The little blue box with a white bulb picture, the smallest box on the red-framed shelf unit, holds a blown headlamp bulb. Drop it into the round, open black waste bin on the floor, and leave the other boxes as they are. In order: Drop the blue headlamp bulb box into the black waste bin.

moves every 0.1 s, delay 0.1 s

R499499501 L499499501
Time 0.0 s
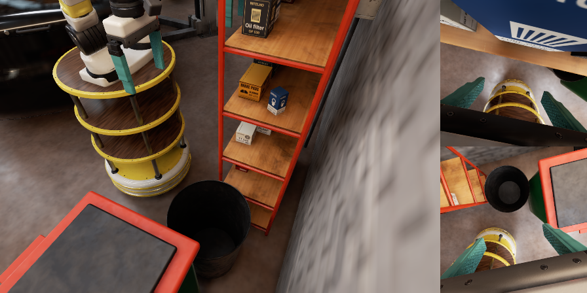C548 R458586383500600500457500410110e398517449 L519594496500600500457500410110e449514549

R505503502500499498500
R514510503500497496500
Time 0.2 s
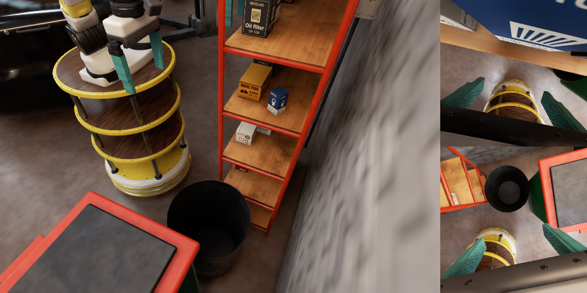C548 R459586383501600500457500410110e398517448 L519594496500600500457500410110e449514549

R524517504500494493500
R533523506501492490500
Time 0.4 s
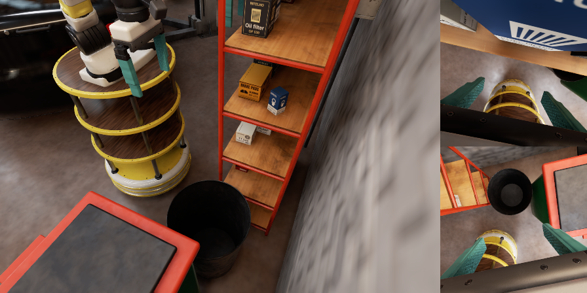C548 R463589384504600500460502408110e399518448 L519594496500600500457500410110e449514549

R539527508501490488500
R543529510500489487500
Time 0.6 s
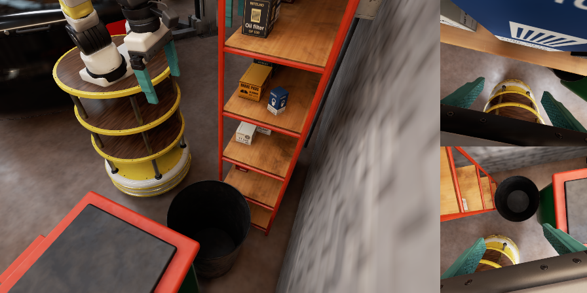C548 R471595385512599502467506406110e400519447 L519594496500600500457500410110e449514549

R544527511500488485500
R543526512501488485482
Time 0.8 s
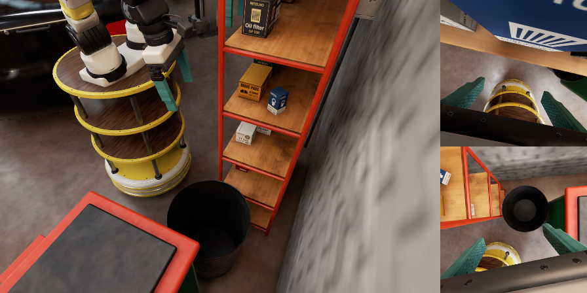C548 R478600386519598503474508404110e402520445 L519594496500600500457500410110e449514549

R541524513501488485500
R541523514501488484500
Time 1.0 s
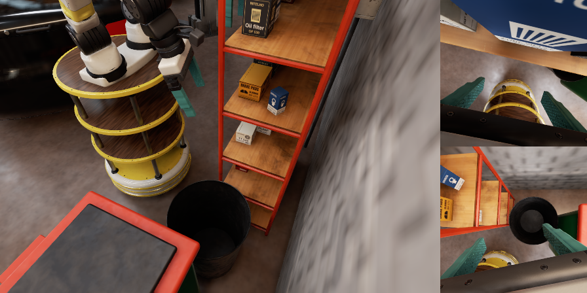C548 R490607389531595507486512402109e403522442 L519594496500600500457500410110e449514549

R540522515501488484500
R539521516501488485500
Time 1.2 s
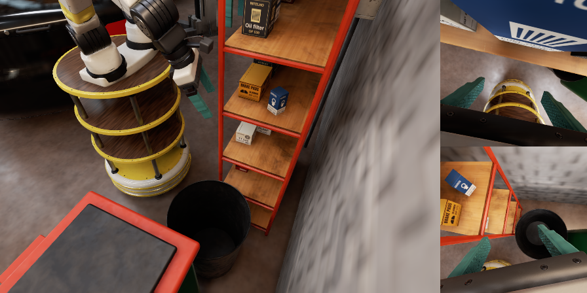C548 R499612392541590511497514401092e405524439 L519594496500600500457500410110e449514549

R539520518501488485500
R539519520501488485500
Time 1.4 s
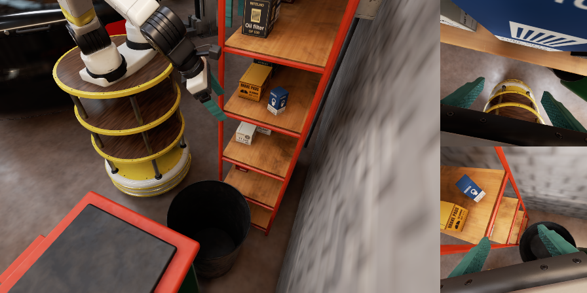C548 R508617396549585516508514401092e406528435 L519594496500600500457500410110e449514549

R539518522501489484500
R539516524501489484500
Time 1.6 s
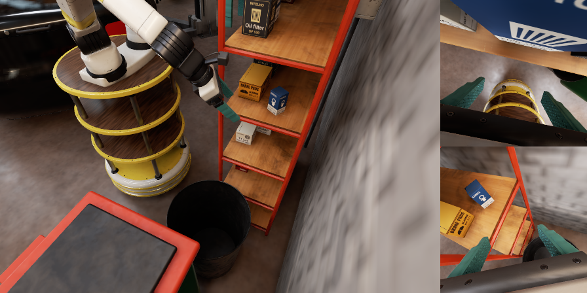C548 R517622400557579521518513403092e408532430 L519594496500600500457500410110e449514549

R539515526500488485500
R539515528500488485500
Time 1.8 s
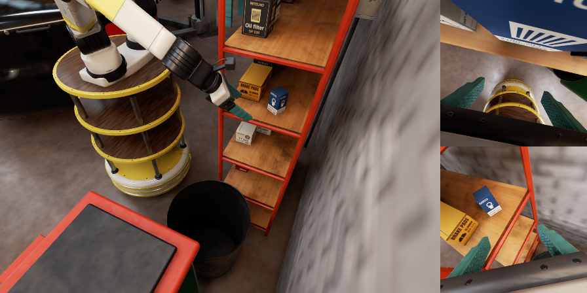C548 R526625405563573527528512405092e410538425 L519594496500600500457500410110e449514549

R538514530501488485500
R537512531501489486500
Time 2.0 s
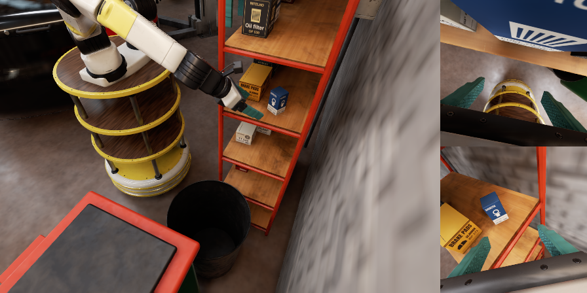C548 R535629411568565533538508408092e413545420 L519594496500600500457500410110e449514549

R533509530501491487500
R527506529501492490500
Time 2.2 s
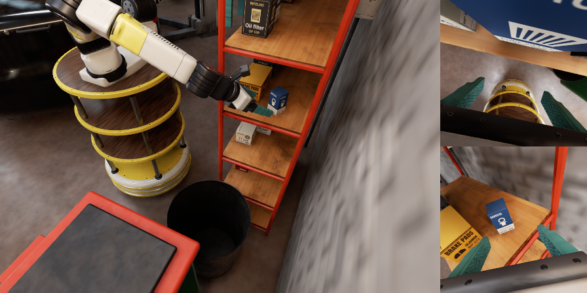C548 R543632418571558539546505411092e416553415 L519594496500600500457500410110e449514549

R520503523501494492500
R515502518500496494500
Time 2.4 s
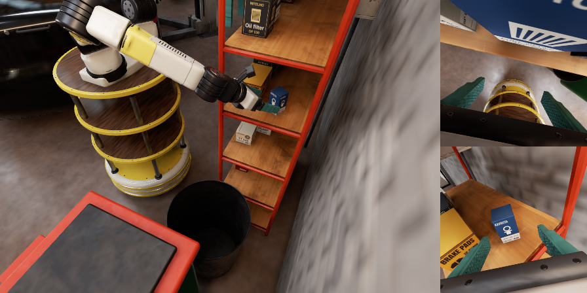C548 R547633422572554543550503413092e419559413 L519594496500600500457500410110e449514549

R508501510500498497500
R503499505
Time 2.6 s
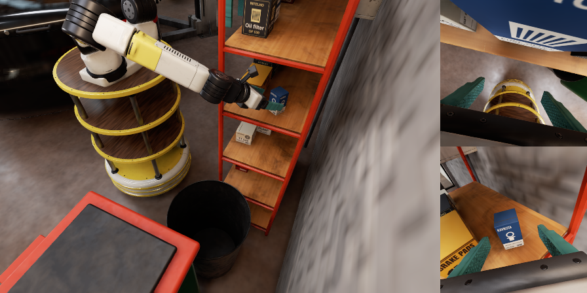C548 R551634426573551546553500415092e421563412 L519594496500600500457500410110e449514549

R500499502500500499500
hold
